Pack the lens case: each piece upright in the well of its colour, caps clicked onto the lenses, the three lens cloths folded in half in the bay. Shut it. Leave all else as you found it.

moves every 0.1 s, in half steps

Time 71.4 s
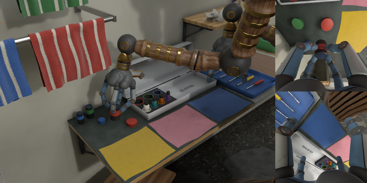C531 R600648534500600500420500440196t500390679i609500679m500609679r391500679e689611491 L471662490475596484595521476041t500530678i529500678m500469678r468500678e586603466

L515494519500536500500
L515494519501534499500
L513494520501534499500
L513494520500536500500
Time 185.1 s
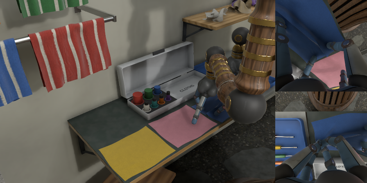C531 R615677541500600500401500514000t500494682i513500671m501507682r489502673e700609480 L580686511500600499574499433056t500540677i640500663m500464677r364500666e575609408

L500506500i503500497r495500496
L500506500t500501501m500496502
Li503500497r498500498
Li501500499m500497501r498500498
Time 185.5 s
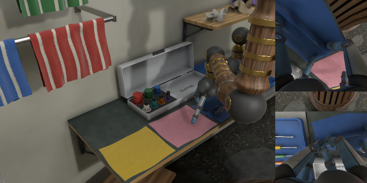C531 R615677541500600500401500514000t500494682i513500671m501507682r489502673e700609480 L580686511500600499574499433057t500540678i643500660m500463677r359500662e575609408

Lt500495499i499500501m500505499r499500500
L500504500t500488496i493500506m500515494r505500504
Lt500481492i492500506m500524488r508500506
Lt500483492i492500506m500522489r508500506
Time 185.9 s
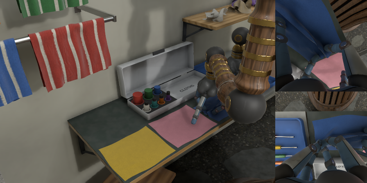C531 R615677541500600500401500514000t500494682i513500671m501507682r489502673e700609480 L579687511500600499574500433033t500529674i638500664m500476672r362500664e575609408

Lt500489496i492500506m500514494r508500506
L502500496i492500505m500506499r508500505
L503504497t500497501i492500505m500503501r508500505
L501504499t500495500i492500505m500505500r508500505
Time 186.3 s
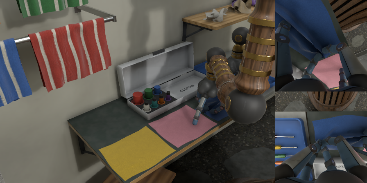C531 R616677541499600500401500514000t500494682i513500671m501507682r489502673e700609480 L580687511499600500575500433008t500517671i627500671m500490667r373500671e575609407

Lt500492499i492500504m500509499r508500505
L500502500t500490499m500510498
Lt500491498m500510497
Lt500489497i493500503m500512495r503499501
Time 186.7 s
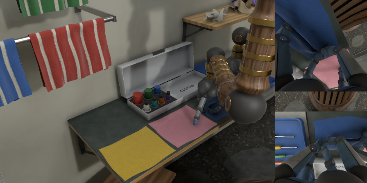C531 R616677541500600500401500514000t500494682i513500671m501507682r489502673e700609480 L580687511500600500574500433000t500511672i622500674m500494669r378500675e575609407

Lt500488496i493500503m500515494
Lt500487495r502500501
Lt500486494m500517491r503500501
Lt500486493m500518489r504500502
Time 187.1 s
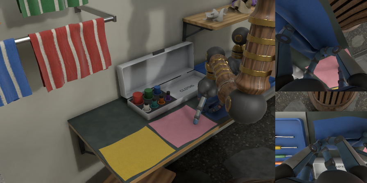C531 R616677541500600500401500514000t500494682i513500671m501507682r489502673e700609480 L580686511500600500574500433000t500509675i616500676m500494673r381500676e575609407

Lm500519488r503500501
Lt500487492r503500501
hold
L500504497r501500500
L500498497
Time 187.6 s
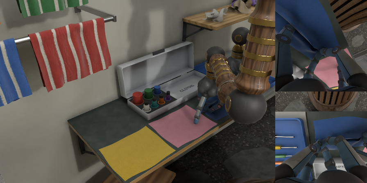C531 R615677541500600500401500514000t500494682i513500671m501507682r489502673e700609480 L579686511500600500575500433000t500508675i616500676m500494674r385500677e575609407

L500494500
L501488501
L503486500
L501484499
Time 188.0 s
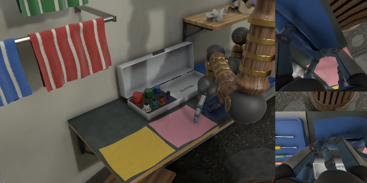C531 R615677541500600500401500514000t500494682i513500671m501507682r489502673e700609480 L579684511500600500574500433000t500508675i616500676m500495674r385500677e575609407

L500484500
L500484500
L500488500t500502504i530500481m500496505r469500481
hold
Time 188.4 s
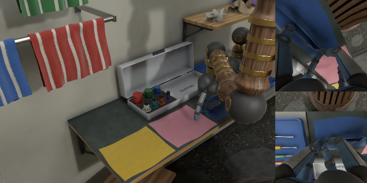C531 R616677541500600500401500514000t500494682i513500671m501507682r489502673e700609480 L579681511499600500575500433000t500509676i622500674m500494675r379500674e575609407

Lt500500503m500498504
Lt500496500m500502501
Lt500493496i499500500m500510495r500500499
Lt500485491i494500505m500521486r506500505
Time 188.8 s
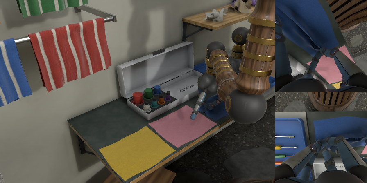C531 R615677541500600500401500514000t500494682i513500671m501507682r489502673e700609480 L579681511499600500575500433000t500508679i645500658m500492679r355500658e575609408

L501498499i492500506m500520487r508500506
Lt500493496i492500506m500510494r508500506
Lt500498499i492500506m500503498r508500506
Lt500499499i492500505m500503498r508500505
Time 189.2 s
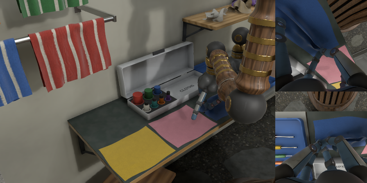C531 R615677541500600500401500514000t500494682i513500671m501507682r489502673e700609480 L579681511499600500575500433000t500508678i635500666m500493678r364500665e575609408

Li493500505m500503498r507500505
hold
Li499500501r501500501
Li501500500
Li502500499r499500499
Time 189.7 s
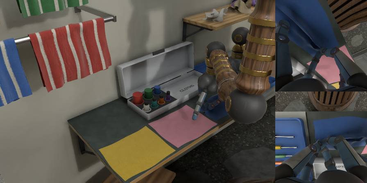C531 R615677541500600500401500514000t500494682i513500671m501507682r489502673e700609480 L579681511499600500575500433000t500508678i630500670m500492678r371500670e575609408

L501496499r498500499
L501492499m500503498
L501490499
L501490499
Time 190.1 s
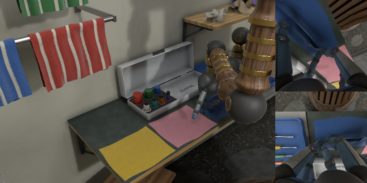C531 R615677541500600500401500514000t500494682i513500671m501507682r489502673e700609480 L579679511499600500575500433000t500508678i631500669m500492678r368500669e575609407

L500490500
L500490500
L500490497
L501490499
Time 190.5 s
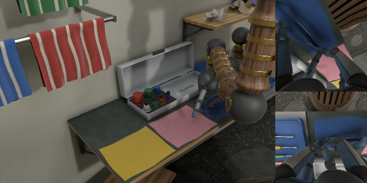C531 R615677541500600500401500514000t500494682i513500671m501507682r489502673e700609480 L579677511499600500575500433000t500508678i631500669m500492678r368500669e575609407

L501492499
hold
hold
L503510494
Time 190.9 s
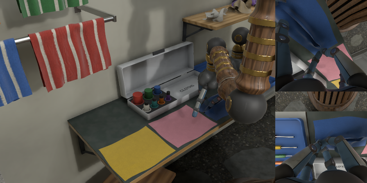C531 R615677541500600500401500514000t500494682i513500671m501507682r489502673e700609480 L579677511499600500575500433000t500508678i631500669m500492678r368500669e575609408

L503518489t500503499i503500498m500499499r498500498
L503520489t500515501i509500494m500486501r492500494
L503518492t500524501i513500490m500472503r487500490
L502512493t500524501i512500490m500474501r488500491
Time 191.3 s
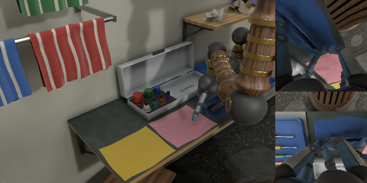C531 R615677541500600500401500514000t500494682i513500671m501507682r489502673e700609480 L580681509499600500575500433021t500522679i639500664m500481679r362500664e575609406

L502506496t500514500m500483500r492500494
L501504499
L501504499m500498500
L501504499t500499500
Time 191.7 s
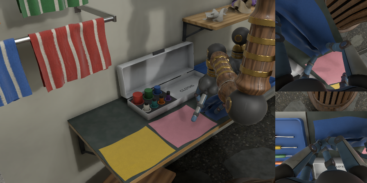C531 R615677541500600500401500514000t500494682i513500671m501507682r489502673e700609480 L580682509499600500575500433051t500536679i646500657m500465679r355500659e575609406

L501504499m500501500
L500504500
L500504500
L501504499
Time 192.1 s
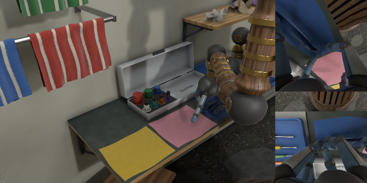C531 R615677541500600500401500514000t500494682i513500671m501507682r489502673e700609480 L580683509499600500575500433049t500535679i646500657m500465679r355500659e575609406

L501504499
hold
L501502499
L501504499
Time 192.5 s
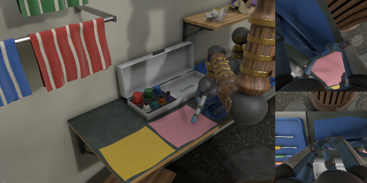C531 R615677541500600500401500514000t500494682i513500671m501507682r489502673e700609480 L580684509499600500575500433049t500534679i646500657m500465679r355500659e575609406

L500504497
hold
L501500499
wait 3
L500502500501502499500
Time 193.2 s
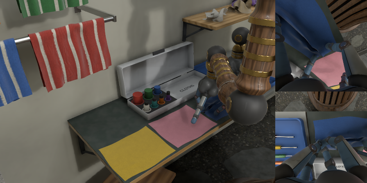C531 R615677541500600500401500514000t500494682i513500671m501507682r489502673e700609480 L580685509499600500575500433049t500534679i646500657m500465679r355500659e575609406

hold
L500502497
hold
hold
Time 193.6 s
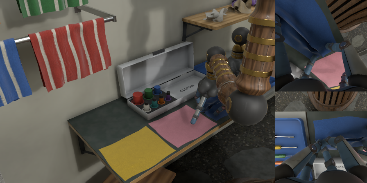C531 R616677541500600500401500514000t500494682i513500671m501507682r489502673e700609480 L580686509500600500574500433049t500534679i646500657m500465679r355500659e575609405

L501502499
hold
hold
L501504499
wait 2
L500504500t500507500m500494500
L499504501t500515500m500487500
L499502501t500523500m500478501
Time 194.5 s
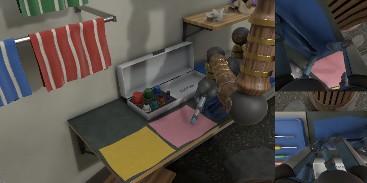C531 R615677541500600500401500514000t500494682i513500671m501507682r489502673e700609480 L579686510500600500574500433061t500541678i646500657m500460678r355500659e575609406

L499502501t500529500m500471501
L499502501t500530498m500467499
L499502501t500525498m500468499
L497504503t500507500m500474498
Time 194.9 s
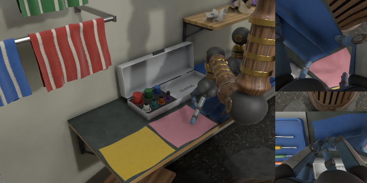C531 R616677541499600500401500514000t500494682i513500671m501507682r489502673e700609480 L579686510500600500574500433127t500576676i646500657m500429677r355500659e575609406

L498502504t500493502m500484499
L498500504t500488502m500491500
L497502506t500492501i498500502m500511502r500500499
L496504504t500486499i493500506m500530500r503500503
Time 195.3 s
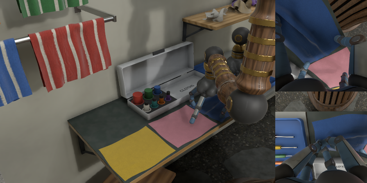C531 R616677541500600500401500514000t500494682i513500671m501507682r489502673e700609480 L578686511501600500574499433128t500571679i645500658m500423677r357500660e575609407

L496504504t500478497i493500506m500541496r507500506
L499504501t500479496i492500506m500537494r508500506
L497502503t500479496i492500506m500525494r509500507
L497502503t500506503i507500494m500485505r493500494
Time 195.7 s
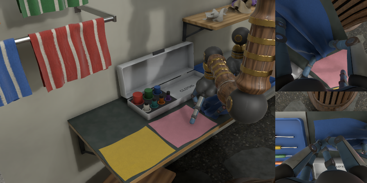C531 R615677541500600500401500514000t500494682i513500671m501507682r489502673e700609480 L578686512500600500574500433064t500547675i636500666m500463672r365500667e576610408

L499502501t500516504m500475507r491500492
L499502501t500519504r493500494
L499504501t500518503m500482503r495500496
L499506501t500515502i501500499m500484502r497500497
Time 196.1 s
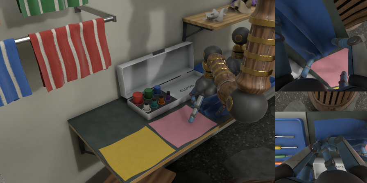C531 R616677541500600500401500514000t500494682i513500671m501507682r489502673e700609480 L577686513500600500574500433098t500561678i646500658m500443678r359500662e576610409

L499506501t500513502m500484502r495500496
L500504500t500512501m501485501r495500496
L499504499m501486501r495500496
L499506499m501488501r496500496
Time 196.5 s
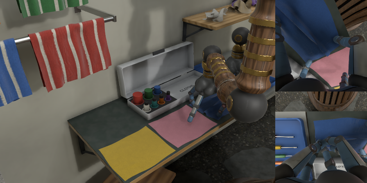C531 R615677541500600500401500514000t500494682i513500671m501507682r489502673e700609480 L577686513500600500574500433116t500569679i646500657m500434678r355500658e576610409

Lt500504500
Lt500502500m500492501
Lt500501500m500493501r496500496
Lt500500501
L501502499t500500501m500494502
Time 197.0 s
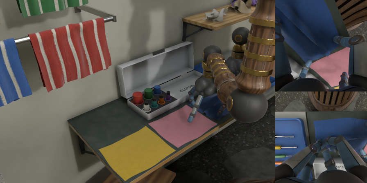C531 R616677541499600500401500514000t500494682i513500671m501507682r489502673e700609480 L577686513500600501574500433116t500569679i646500657m500433678r357500660e576610409

L500498500499498501500t500499501m500495502
L499496499t500498500
L500492497t500497499m499498500
L501492499499500499500t500497499m499502499
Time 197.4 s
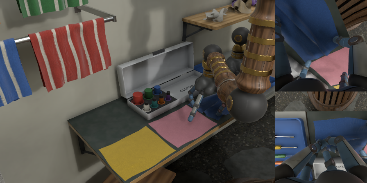C531 R615677541500600500401500514000t500494682i513500671m501507682r489502673e700609480 L577684513500600500574500433117t500566679i646500657m500429680r357500660e576610409

Lm500506499
L501498499t500498500m500506499
L501498499t500499500
hold
Lt500495500m500505500r497500497
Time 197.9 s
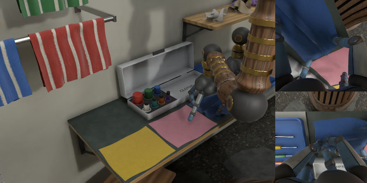C531 R615677541500600500401500514000t500494682i513500671m501507682r489502673e700609480 L577684513500600499574499433109t500564679i646500657m500435679r357500660e577610410

Lt500489500m500510500
Lt500488500m500512500
Lt500488500m500512500
Lt500488500m500512500
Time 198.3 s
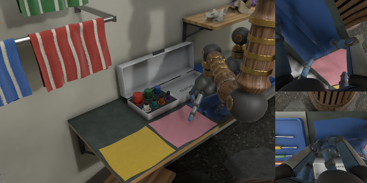C531 R615677541500600500401500514000t500494682i513500671m501507682r489502673e700609480 L577684513500600499574499433085t500552679i646500657m500447679r358500661e577610410

Lt500488500m500512500
Lt500488500m500512500
Lt500489500m500512500
Lt500495500m500506500
